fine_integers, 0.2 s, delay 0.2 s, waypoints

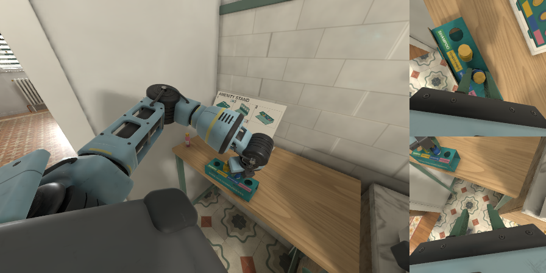R 388 7 131, 41 42 -81, 70 -71 -1, 42. L 508 318 64, 19 39 -90, 90 -44 0, 27. Base. Head 55 32. Camera 170 73 482, 49 69 -53, 82 -58 0
38805,662,13066,-25692,-10492,-8241,4189,50778,31779,6394,-24150,-15101,-5594,2691,0,0,0,9531,5534

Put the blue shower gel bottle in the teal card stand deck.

38767,640,13015,-25695,-10490,-8234,4189,50772,31794,6329,-24204,-15131,-5487,4191,2,-42,0,9504,5532
